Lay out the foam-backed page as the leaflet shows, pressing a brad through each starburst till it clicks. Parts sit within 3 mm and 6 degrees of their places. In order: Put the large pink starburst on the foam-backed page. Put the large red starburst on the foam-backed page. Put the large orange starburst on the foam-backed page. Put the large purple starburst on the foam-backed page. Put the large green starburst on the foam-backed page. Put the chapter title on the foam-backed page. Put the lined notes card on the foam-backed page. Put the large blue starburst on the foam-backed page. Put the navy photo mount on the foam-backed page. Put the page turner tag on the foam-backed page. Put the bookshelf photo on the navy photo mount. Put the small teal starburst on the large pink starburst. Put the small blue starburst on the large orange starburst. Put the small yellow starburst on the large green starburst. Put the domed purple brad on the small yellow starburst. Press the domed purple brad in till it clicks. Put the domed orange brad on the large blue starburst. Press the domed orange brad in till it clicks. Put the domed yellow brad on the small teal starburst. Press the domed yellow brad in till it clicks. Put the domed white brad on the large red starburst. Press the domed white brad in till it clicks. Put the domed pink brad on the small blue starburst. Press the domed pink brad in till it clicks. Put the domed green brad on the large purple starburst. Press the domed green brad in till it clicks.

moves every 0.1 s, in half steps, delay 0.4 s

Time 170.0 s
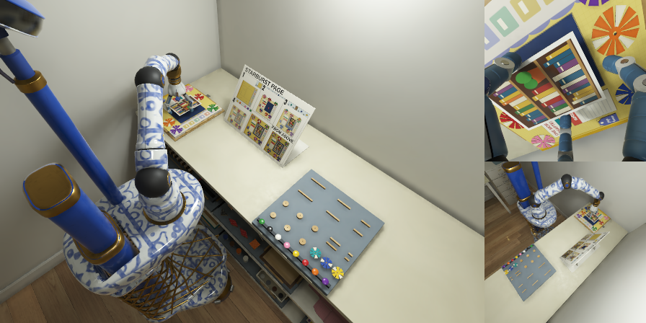C552 R417728519498600497404499529108t500436647i550529648m444533647e418637445

R501510498
Rt500504500m503495501
Rt500501500m501498500
Rt500499500i501500500m499500500
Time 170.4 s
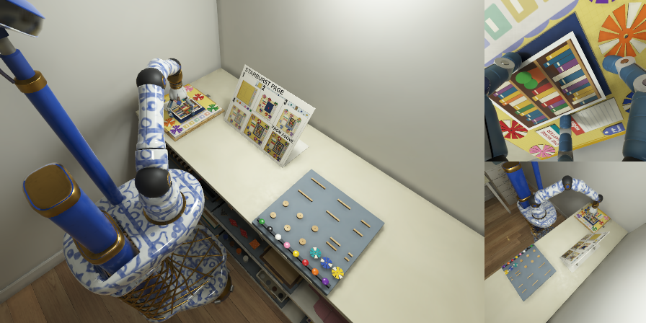C552 R417734520497600497404498529108t500436647i550529648m444533647e418640446

Rt500499500i501501500m499501500
Rt500498500i502501500m499501500
Rt500497500i503502500m498501500
Rt500495500i507504500m496502500
R500500500t500497500i508504499
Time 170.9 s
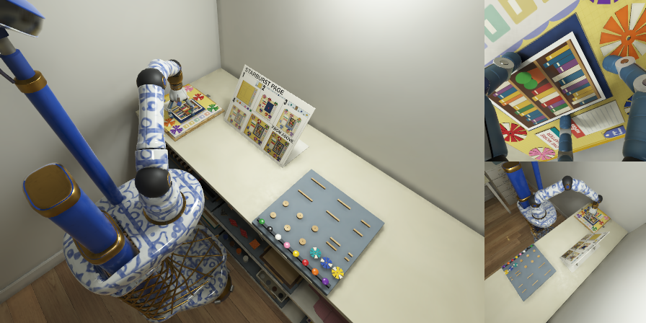C552 R417735520497600498404498529110t500435647i550529648m443533646e419640446

Rt500499500m499500500
Ri504502499
Rt500501500
hold
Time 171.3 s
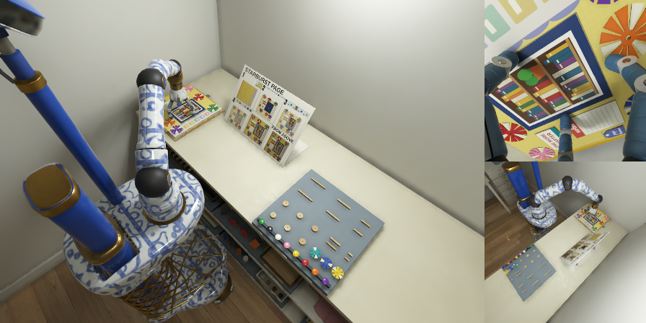C552 R417735520497600498404498529116t500431647i553531648m441535647e418640446

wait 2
R500494500
R500488500
R500482500
R500476500
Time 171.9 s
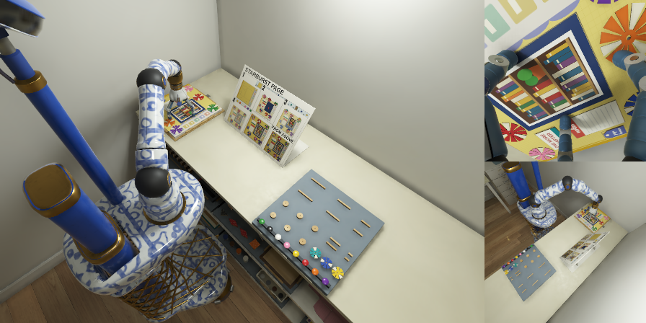C552 R417735520497600498404498529122t500431647i559534647m440535647e418640446

R500468500
R500464500501500498500
R500476500503500497500
R500492500504500495500
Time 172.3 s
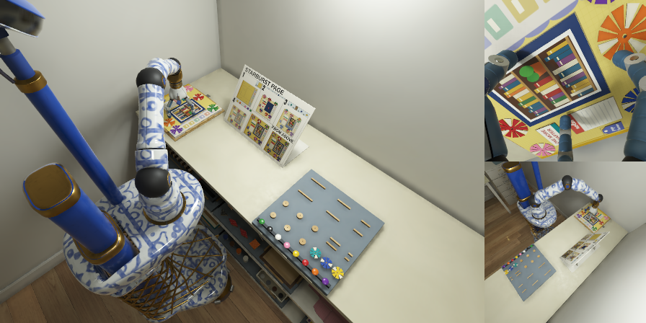C552 R417732520497600498404498529122t500431647i559534647m440535647e419639446

hold
R498498499501500498500
hold
hold
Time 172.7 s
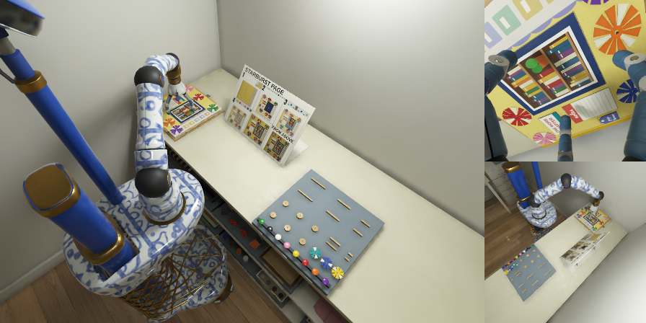C552 R417727520498600499404499529122t500431647i559534647m440535647e418636444

hold
Rt500498500i502501500m498501500
Rt500494501i506504501m495503501
Rt500490500i509506500m491505500
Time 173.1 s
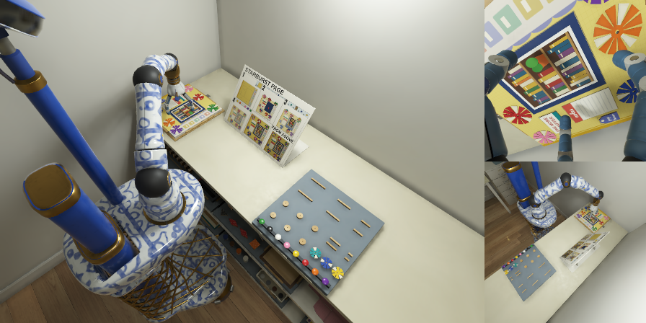C552 R417726520500600500404500529122t500431647i560534647m440535647e417636444

Rt500493501i509505500m491505500
Rt500493499
hold
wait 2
R512500483500504500500t500504500i498499500m502498500
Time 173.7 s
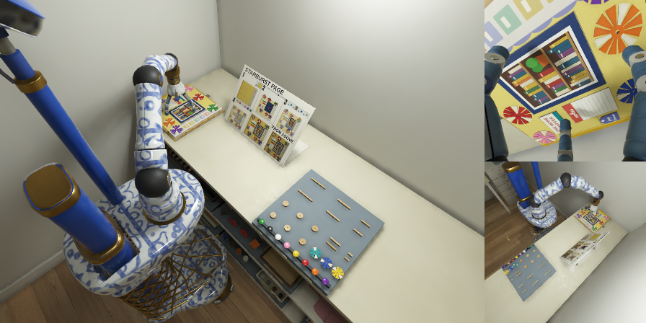C552 R417726520500600500404500529142t500422647i568540647m432540647e417636444

R527500465500506500500t500510500i493496500m507496500
R545500442500510500500t500513500i490495500m510494500
R556500427500514500500t500511500i491495500m510495500
R565500415500518500500t500507500i491495499m509495499
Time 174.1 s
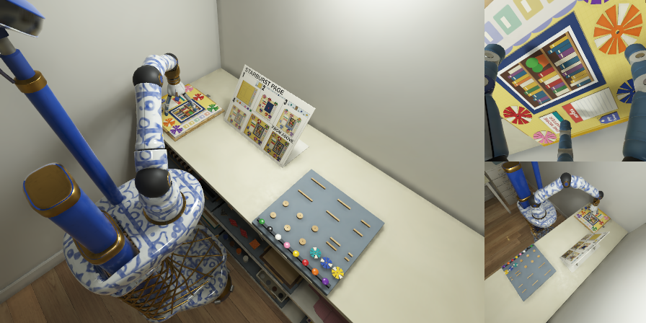C552 R417727519500600500404500530142t500418646i571541647m429541647e417636444

R569500410498518499500t500505500i491495499m509495499e517448449
R571500409498518499500t500504500i491495500m510494500
R571498409498518499500t500505500i490494500m511494500
R571500409498518499500t500507500i489494500m511493500
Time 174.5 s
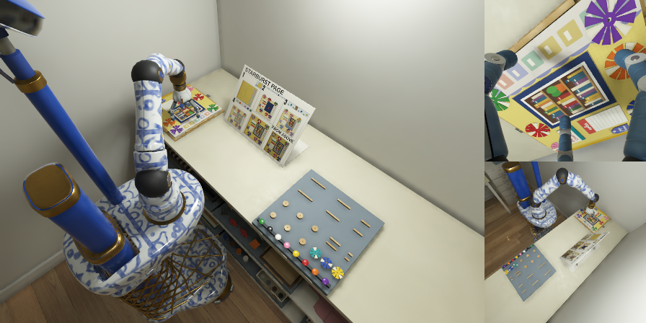C552 R427727507500600501407500538122t500432647i560535647m440535647e421626437

R569500408498518499500t500508500i490494500m510494500
R569500410498518499500t500508500i490494498m510494497
R571500411498518499500t500508500i490494494m510494493
R571500411498518499500t500508500i490494491m510494490
